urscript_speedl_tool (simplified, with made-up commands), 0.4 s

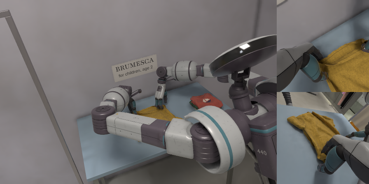R 57 995 1384, 11 98 15, -57 19 -80, 46, tips 21 25 153, 29 91 154, 6 91 154. L -163 1001 1314, 19 96 -22, 27 -27 -93, 46, tips 21 -25 153, 30 -91 155, 6 -91 155. Base. Camera 1030, -7 53 85, 99 13 0

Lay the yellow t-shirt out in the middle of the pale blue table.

right: speedl(in_tool([-0.001, -0.012, 0.003, -0.06, 0.00, 0.00]), a=5)
right: rq_move(157)
right: set_thumb([0.000, 0.000, 0.000])
right: set_index([0.000, 0.000, 0.000])
right: set_middle([0.000, 0.000, 0.000])
left: speedl(in_tool([-0.001, -0.012, 0.004, 0.18, 0.00, 0.02]), a=5)
left: rq_move(157)
left: set_thumb([0.000, 0.000, 0.000])
left: set_index([0.000, 0.000, 0.000])
left: set_middle([0.000, 0.000, 0.000])
set_base([0.000, 0.000, 0.000])
